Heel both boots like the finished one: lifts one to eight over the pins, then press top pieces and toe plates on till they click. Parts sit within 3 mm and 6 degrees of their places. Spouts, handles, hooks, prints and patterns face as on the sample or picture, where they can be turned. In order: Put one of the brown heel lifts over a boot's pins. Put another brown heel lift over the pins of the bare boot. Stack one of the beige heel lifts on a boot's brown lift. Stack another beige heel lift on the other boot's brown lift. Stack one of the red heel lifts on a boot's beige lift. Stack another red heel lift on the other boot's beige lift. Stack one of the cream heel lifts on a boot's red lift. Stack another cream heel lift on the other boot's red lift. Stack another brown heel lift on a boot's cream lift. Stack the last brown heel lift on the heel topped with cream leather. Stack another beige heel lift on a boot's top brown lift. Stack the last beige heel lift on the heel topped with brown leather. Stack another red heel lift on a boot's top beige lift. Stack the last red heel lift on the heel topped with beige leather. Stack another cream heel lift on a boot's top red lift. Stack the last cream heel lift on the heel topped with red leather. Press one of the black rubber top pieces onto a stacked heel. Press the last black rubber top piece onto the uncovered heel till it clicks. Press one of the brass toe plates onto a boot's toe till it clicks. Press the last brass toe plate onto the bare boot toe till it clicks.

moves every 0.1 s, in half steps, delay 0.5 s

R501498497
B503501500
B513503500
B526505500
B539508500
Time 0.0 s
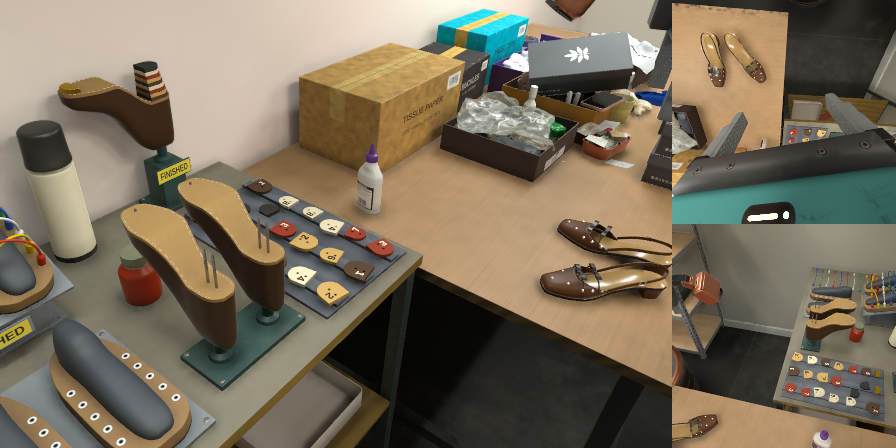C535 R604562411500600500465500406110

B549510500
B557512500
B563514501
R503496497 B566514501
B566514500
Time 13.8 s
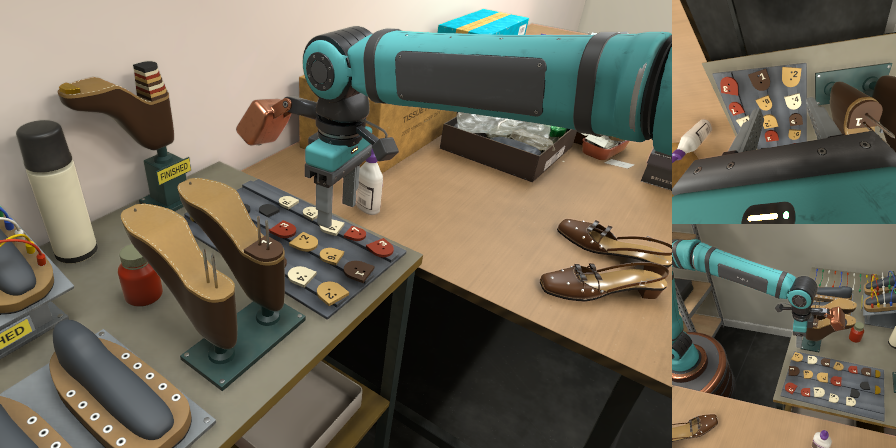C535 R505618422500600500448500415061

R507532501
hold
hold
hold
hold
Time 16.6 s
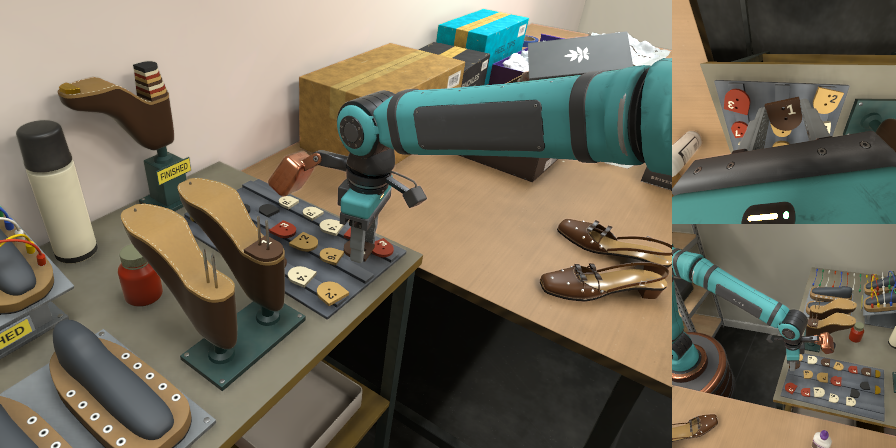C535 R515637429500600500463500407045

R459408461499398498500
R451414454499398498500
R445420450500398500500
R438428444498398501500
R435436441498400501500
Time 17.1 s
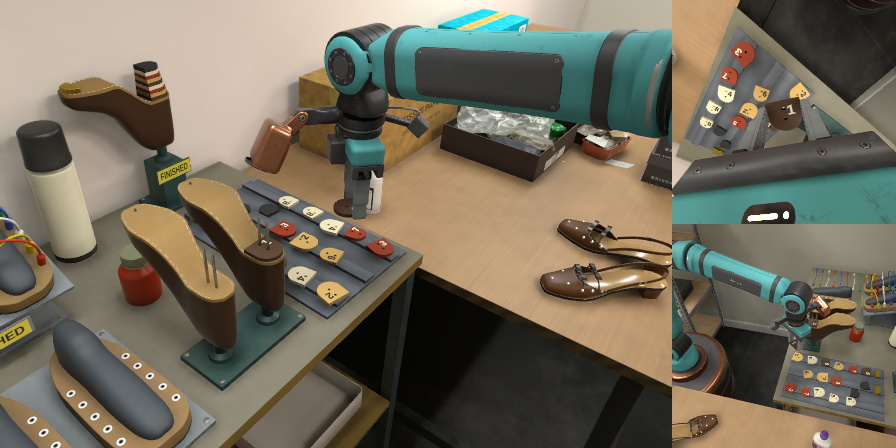C535 R509613425500600500529501404045

R430446437500400500500
R427454434500398500500
R423464431500398500500
R423474429500398500500
R420486428500398500500
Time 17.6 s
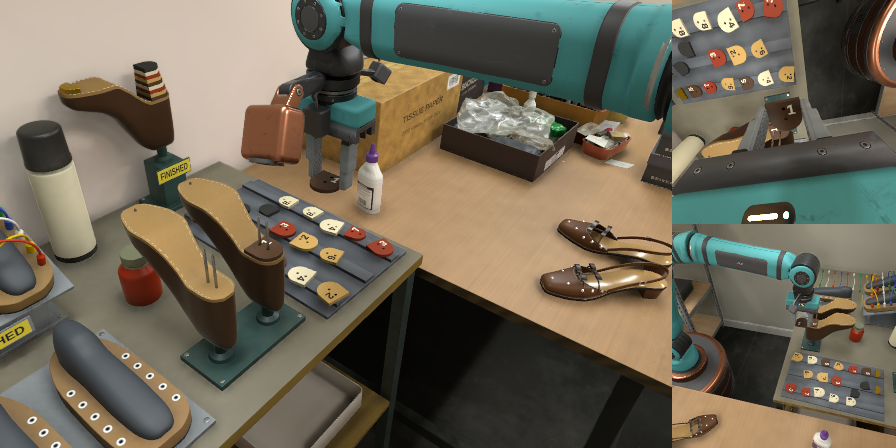C535 R499597416500600500585500447045

R419496426500398500500
R412512421500400500500
R409530418500404500500
R414552424500422500500
R428564436500442500500
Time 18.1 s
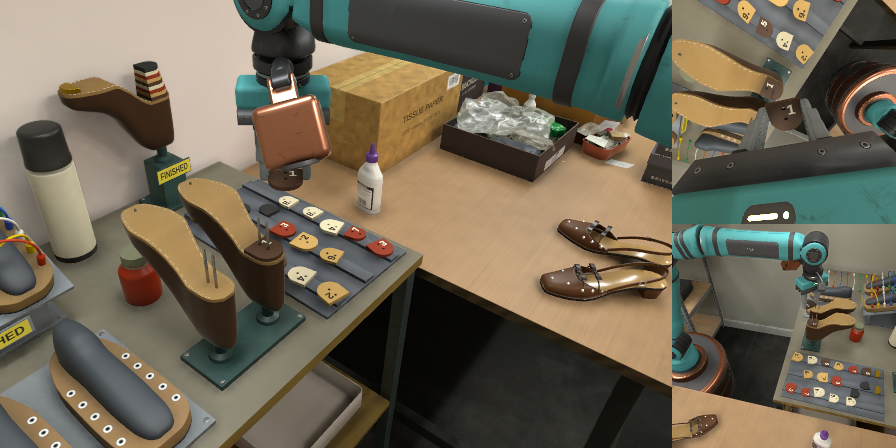C535 R483590403500600500599500515045

R452562456500466500500
R473550475
R491528489
hold
hold
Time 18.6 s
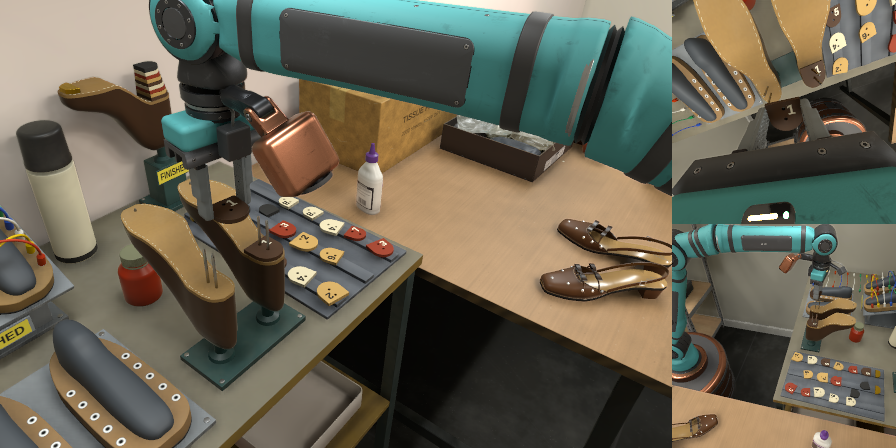C535 R466595388500600500569500572045

hold
R502498499
hold
hold
hold
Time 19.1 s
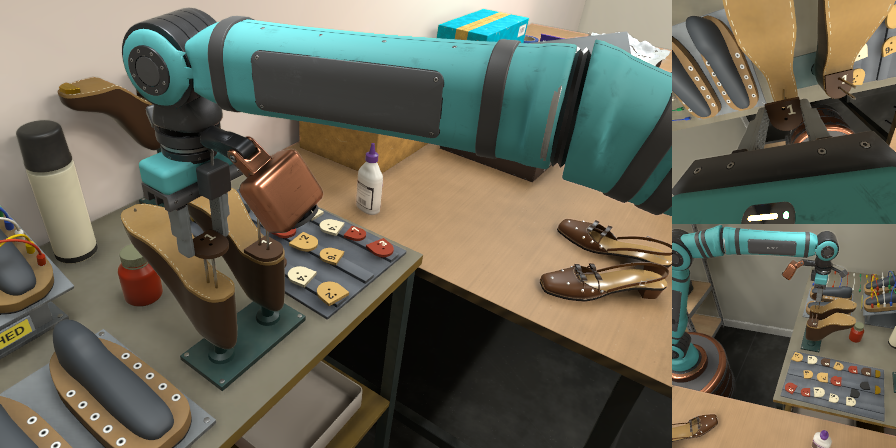C535 R461603384500600500561500579045

R503498501
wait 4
R502504499
R501512497
R501520497
R501528497
R504542498
R502554499
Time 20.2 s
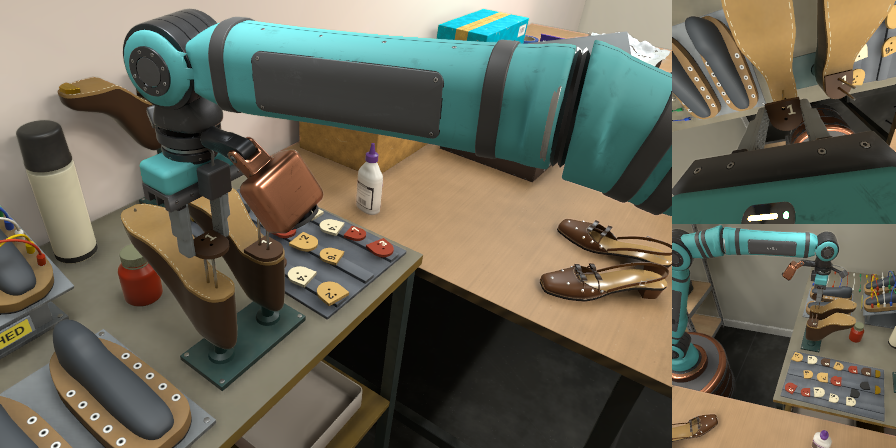C535 R461603384500600500561500579045

R502560499
R502558499
R502544499
R502528499
R502514499
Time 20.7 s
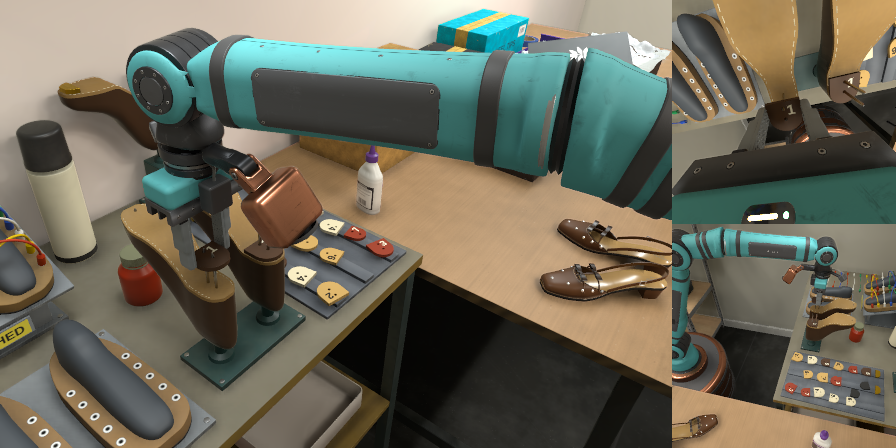C535 R461609384500600500561500579045

hold
hold
hold
R502498499500498500513
R502496499
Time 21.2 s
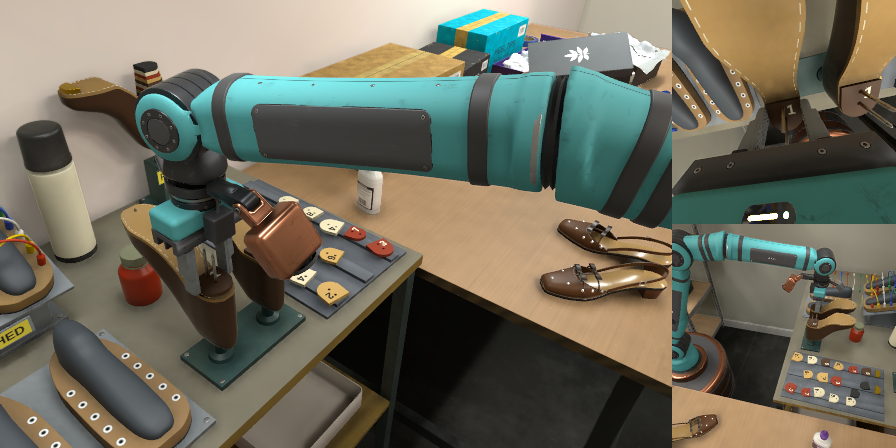C535 R461619384500600500561500579045

R502484499
R502466499
R502436499
R504412498
R511396500500502500500
R523398503
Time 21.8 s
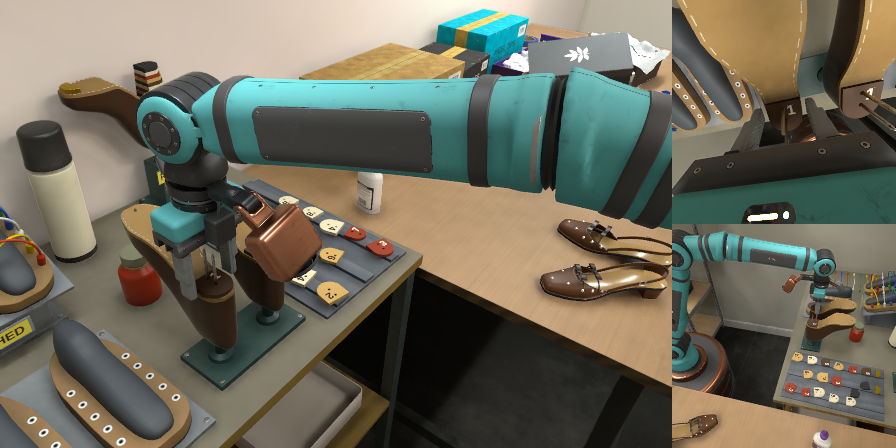C535 R461620384500600500561500579058

R552424510500504500500
R582458518500504500503
R614504530500508500500
R633540537500512500500
R635572547500516500500
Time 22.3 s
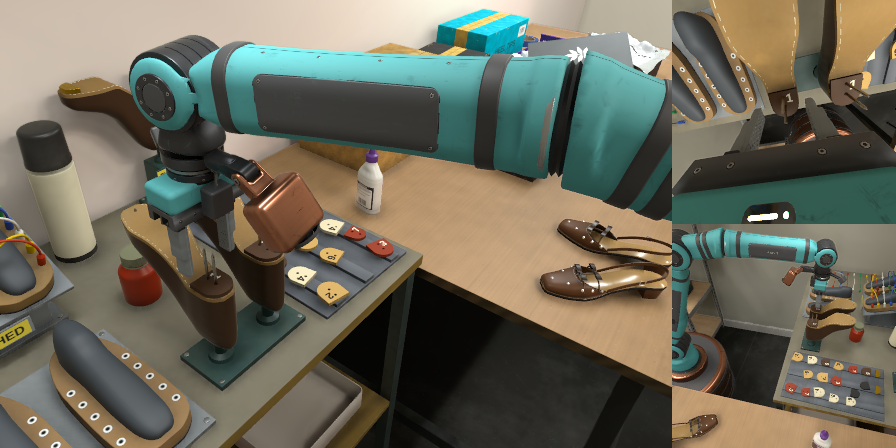C535 R461608384500600500561500579058

R628590552500516500500
R616606560499516498500
R602616566499516498500
R581626574501516497500
R559630579502516499500
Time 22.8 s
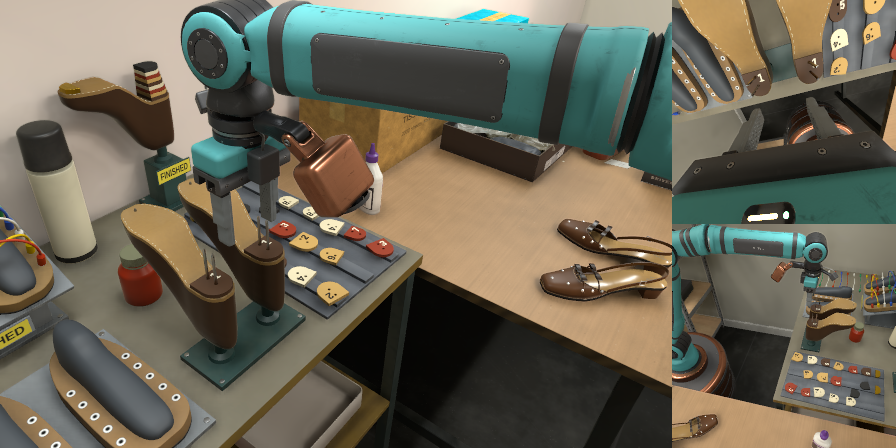C535 R477601388500600500564500577061

R534622577502512499500
R516606570500510500500
R502580554
R497552537
R496528519
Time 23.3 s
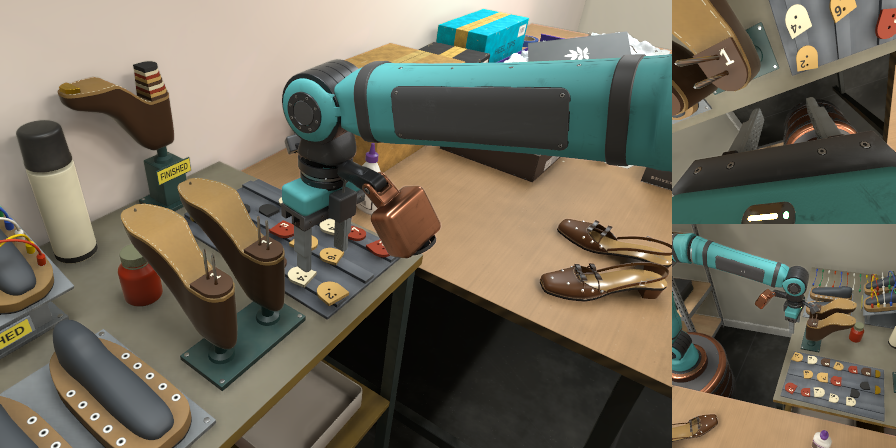C535 R500622401500600499572501569061

hold
hold
hold
hold
hold
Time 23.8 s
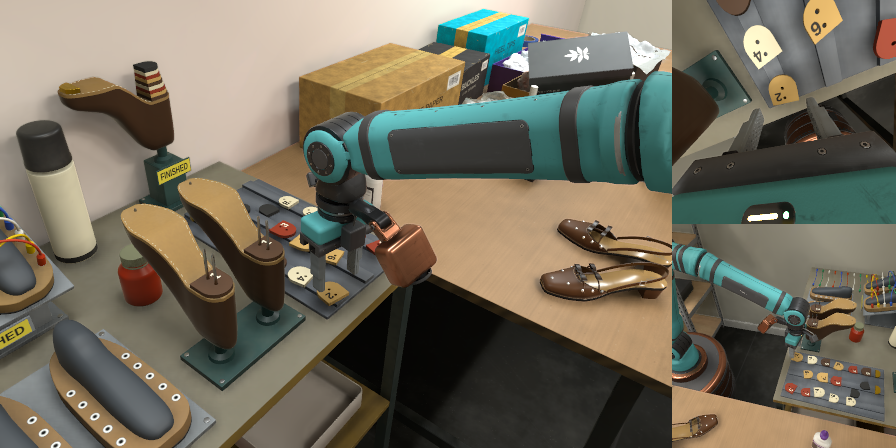C535 R503643414500600499577501564061

hold
R500496496
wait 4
R499504498
R499510498
R499524498
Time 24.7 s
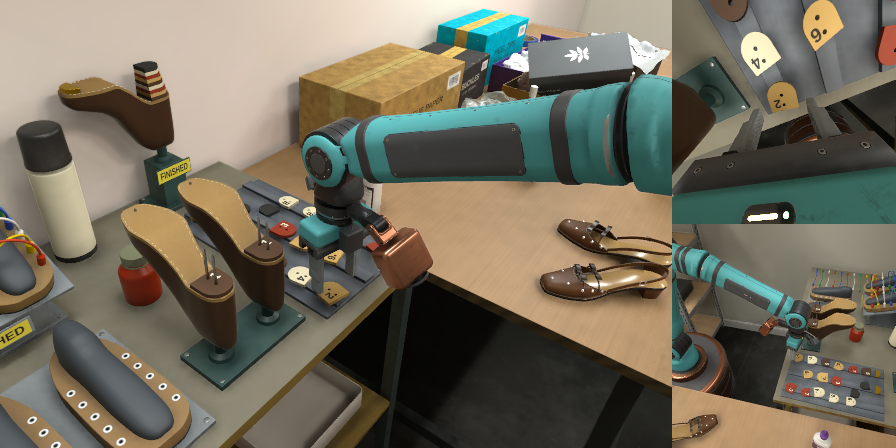C535 R503645415500600500577500564061

R501532497
R501534497
R501526497
R501516497
R501508497502500499474
hold
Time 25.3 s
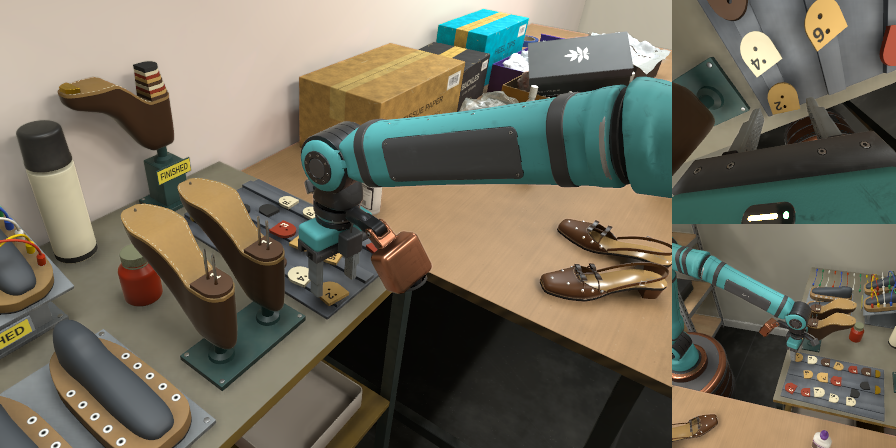C535 R503647415500600500577500564061

hold
hold
hold
R501488497
R501472497500502500500
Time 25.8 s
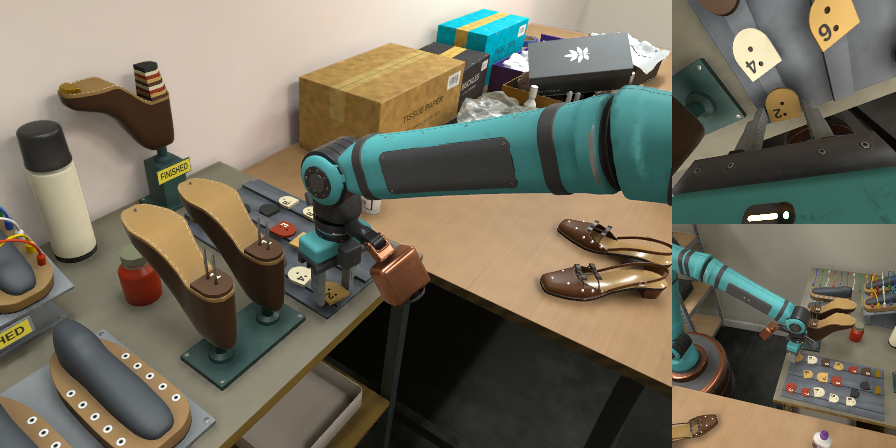C535 R503652415500600500577500564043

R501444497500510500500
R498418496501524502500
R494402496501548502500
R491398495501570502500
R490406493500588500500
R490414491500594500500
R488422492500598500500
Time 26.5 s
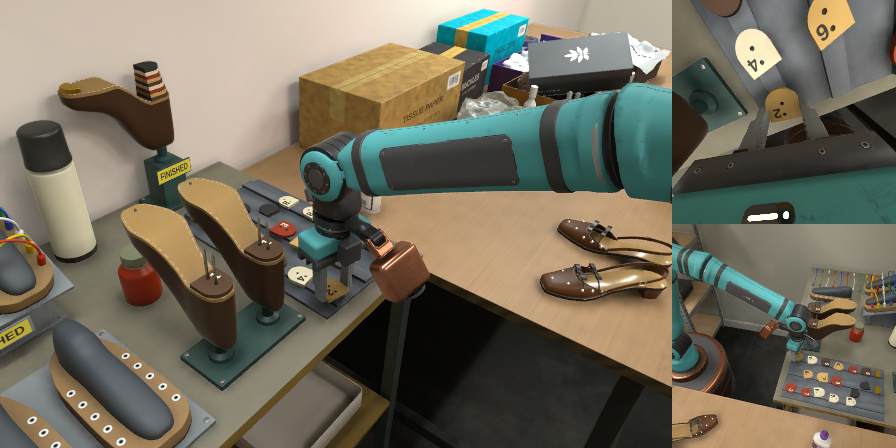C535 R503649415501600500577500563043

R485426491500598500500
R483428492501598502500
R482430488501598502500
R480430489501598502500
R477432488500598500500
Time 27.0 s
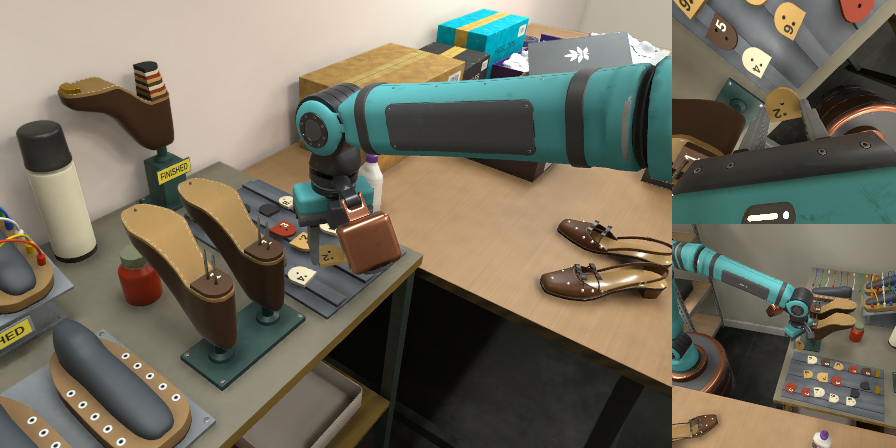C535 R501630414500600500598500522043

R475432487500598500500
R474432485500598500500
R471432484501598502500
R470434483501598502500
R466438482501598502500
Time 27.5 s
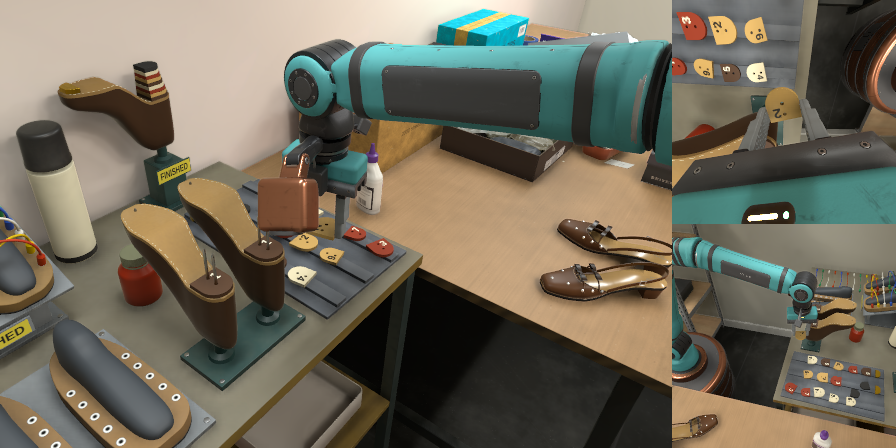C535 R498616413500600500589500455043

R462440479500598500500
R458446479500598500500
R453452477500596500500
R447468475500590500500
R447490473503582501500
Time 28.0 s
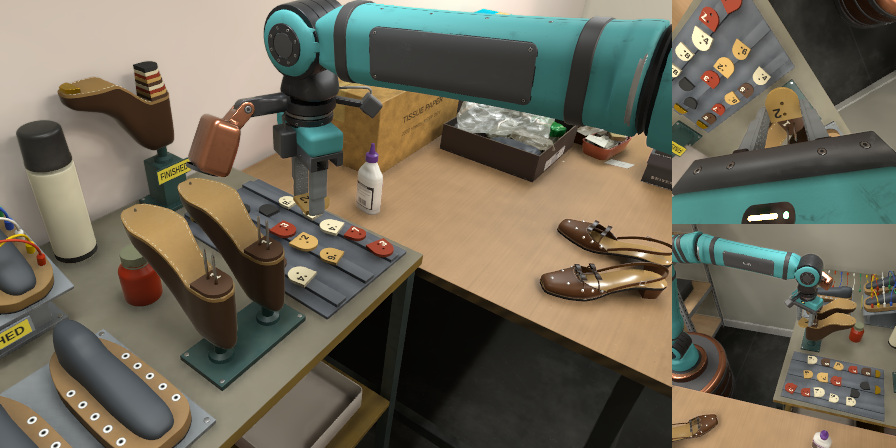C535 R492603410500600500540500408043

R453524477502572499500
R463552481500558500500
R479558487500540500500
R492550492
R498530496501510502500
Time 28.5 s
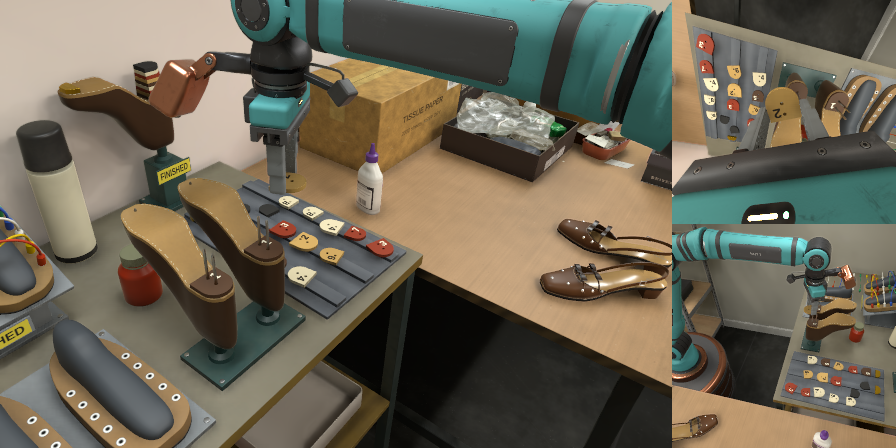C535 R483593406500600499474500403043

hold
hold
hold
hold
R504504498
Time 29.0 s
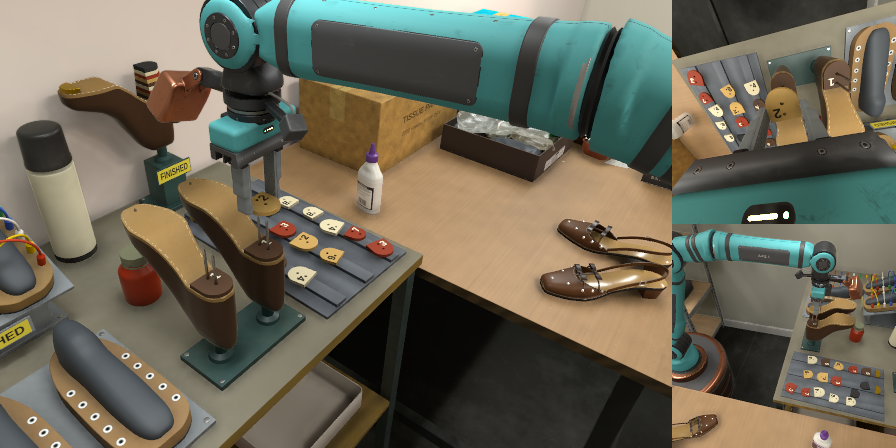C535 R476601403500600500440500420043

R504510498
R504518498
R502526499
R501538497
R501548497
R501552497
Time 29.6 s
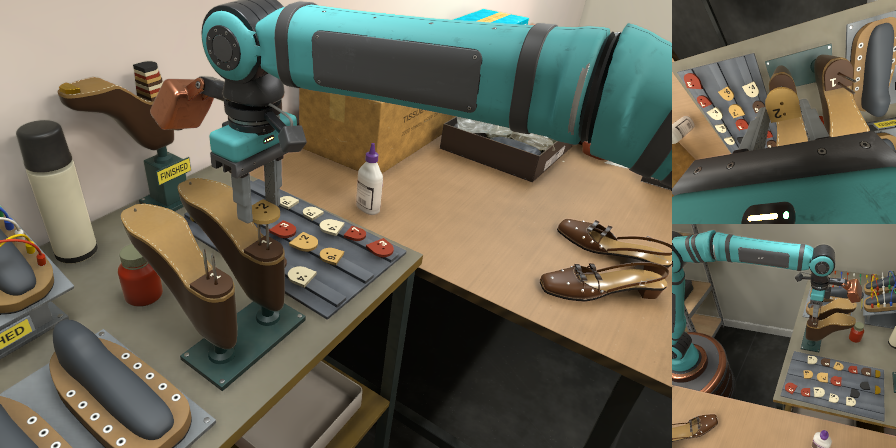C535 R476604403500600500438500421043

R501550497
R501538497
R501526497
R501512497
hold
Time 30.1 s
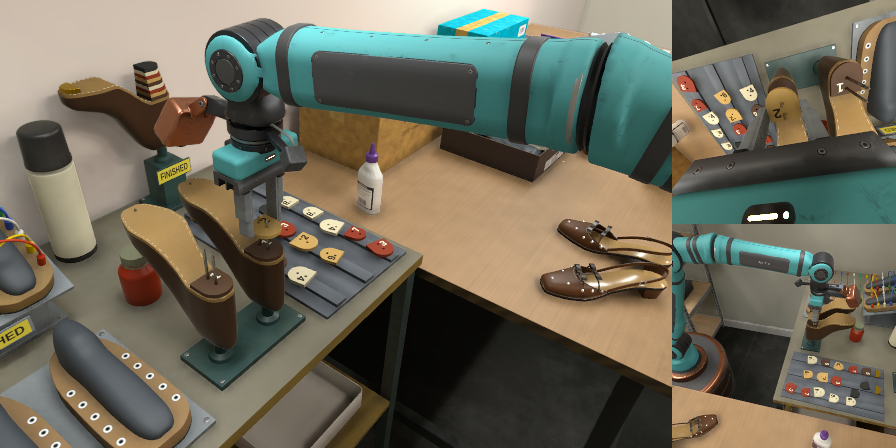C535 R476611403500600500438500421043

hold
hold
R501498497500500500513
R501494497
R502484499
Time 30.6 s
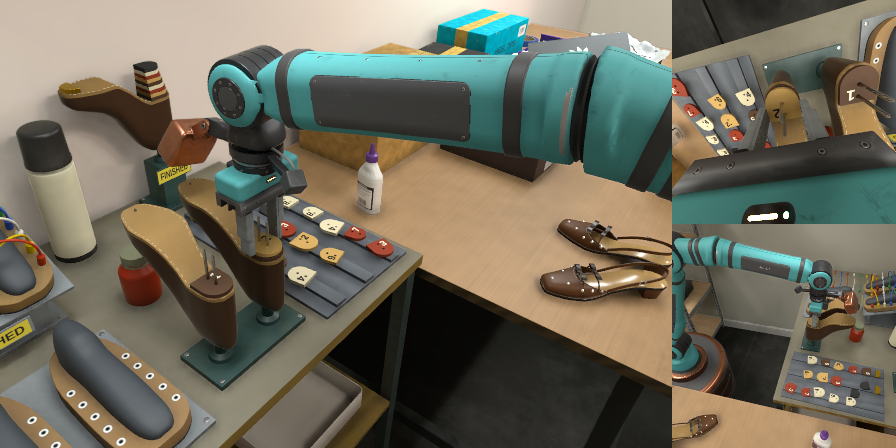C535 R476618403500600500438500421043

R502470499
R502442499
R502420499
R502404505
R505404517
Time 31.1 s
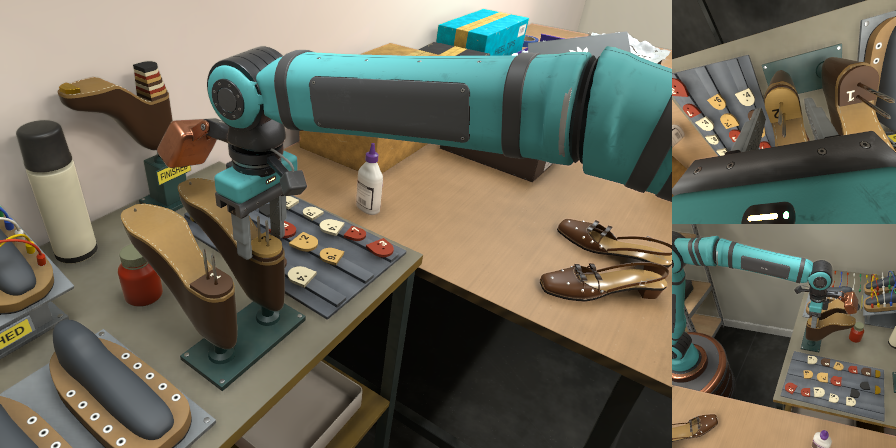C535 R476618403500600500438500421056

R513428544
R520462574500498500503
R527506604500496500500
R530540622500494500500
R533568628500494500500
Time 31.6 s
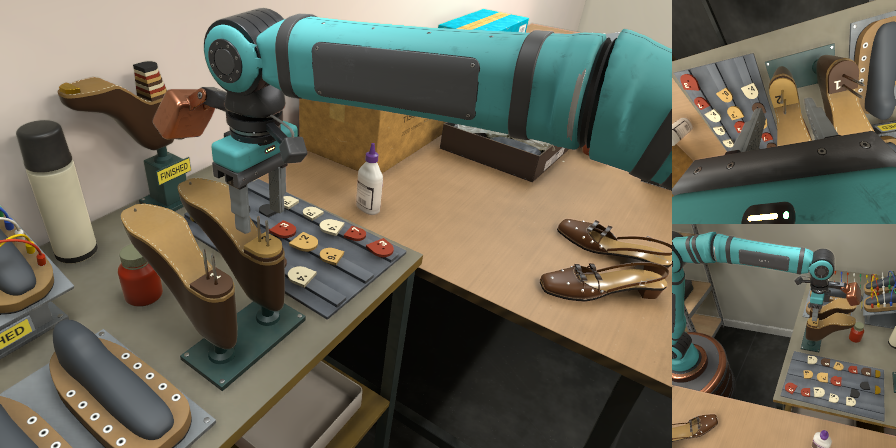C535 R476605404500600500438500421056

R534586625500494500500
R532602617502494499500
R528612608502494499500
R524622594502494499500
R521628582502494499500
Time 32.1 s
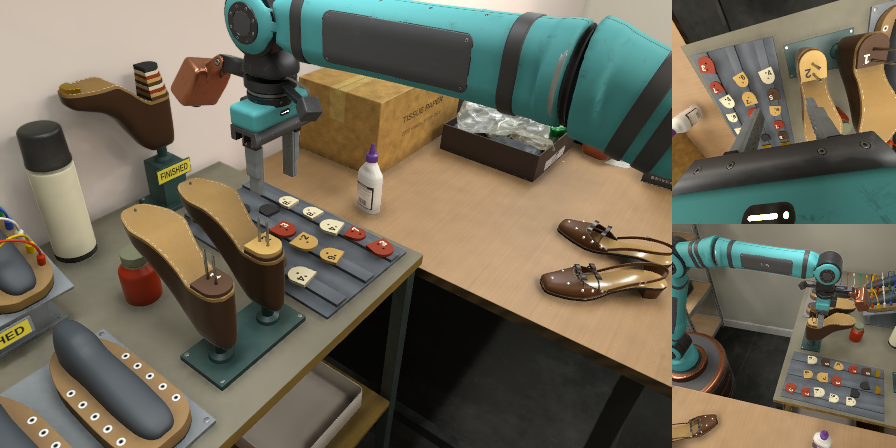C535 R480602421500600500440500420059

R518624560502494499500
R513610540
R507584521
R504558509
hold
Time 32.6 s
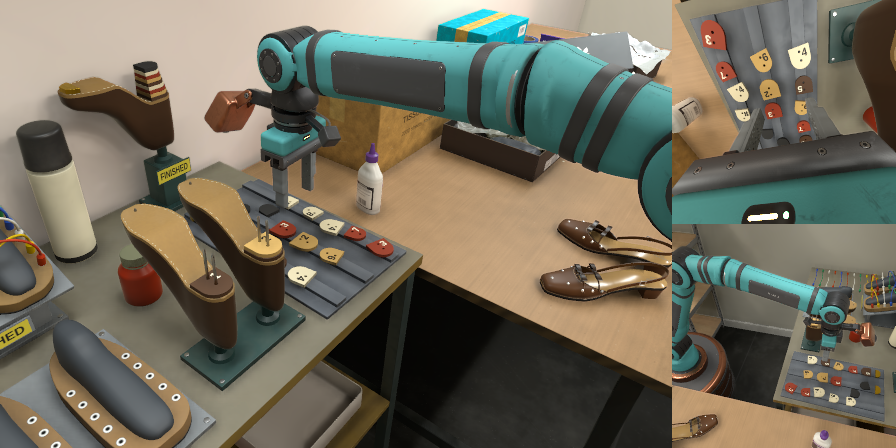C535 R486624444500600499443500418059

R502512499
hold
hold
hold
R501502497
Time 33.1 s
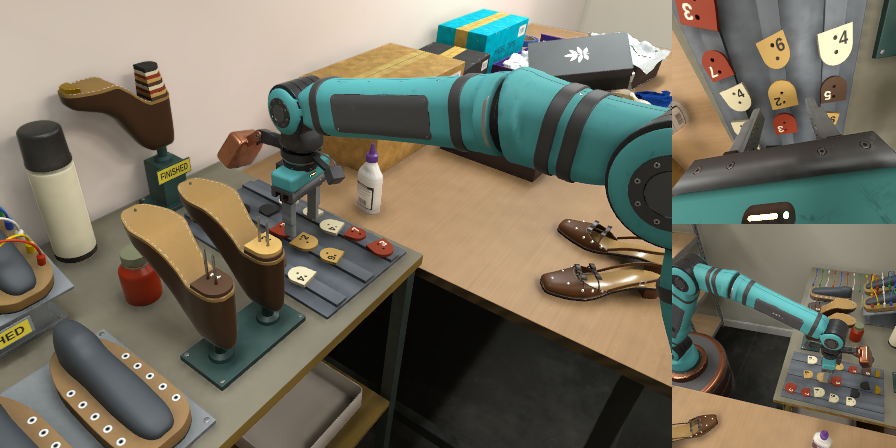C535 R488644451501600500445500416059

R501510497
R501522497
R501532497
R501532497
R501526497
R501516497
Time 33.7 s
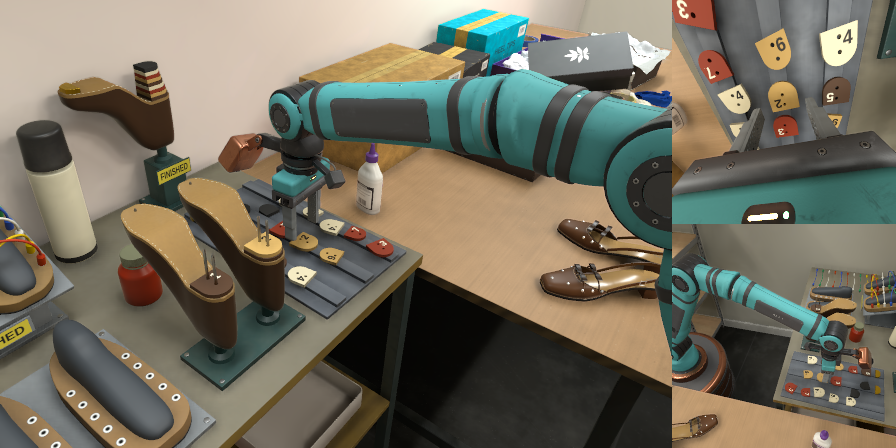C535 R488645451501600500445500416059

R502508499501500502475
hold
R502500499
hold
R499496498
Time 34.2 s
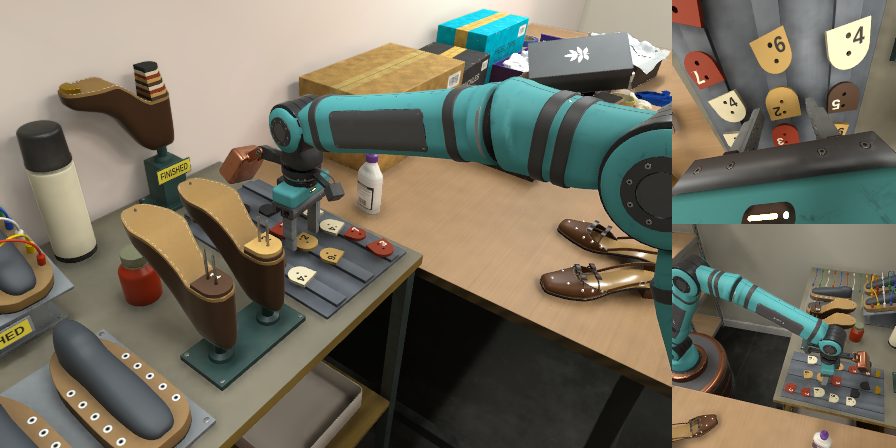C535 R488651451501600500445500416059

R499486498
R499468498500500500500
R499434494
R498400490
R494368476
R488348464500502500500
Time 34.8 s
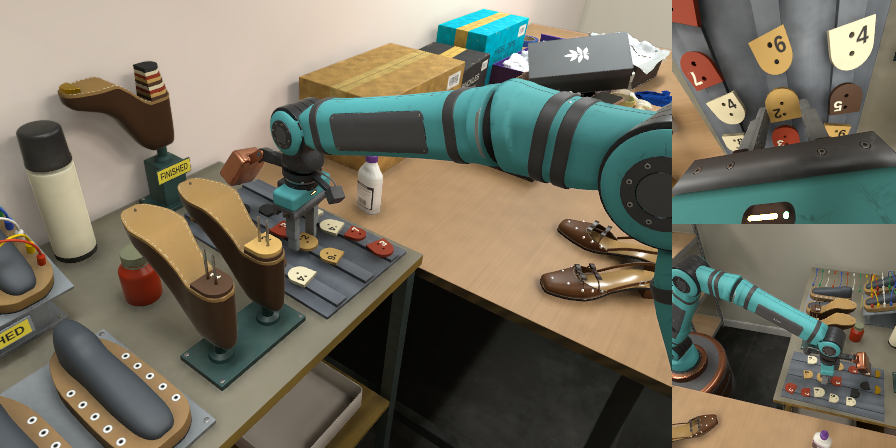C535 R488652451500600500445500416043

R479342444500504500500
R473344424
R463356403500504500500
R459370387500504500500
R451386371500506500500
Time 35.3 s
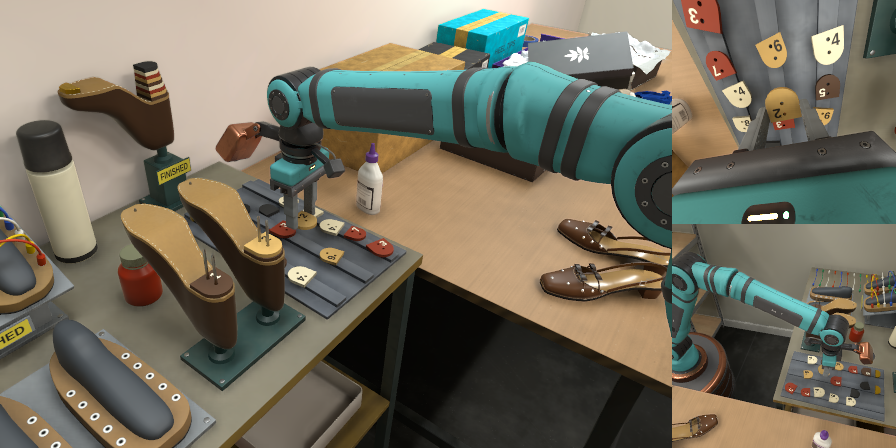C535 R487636450500600500445500416043

R447402361
R442422351498506501500
R442440344
R439466339498504501500
R439488339500504500500
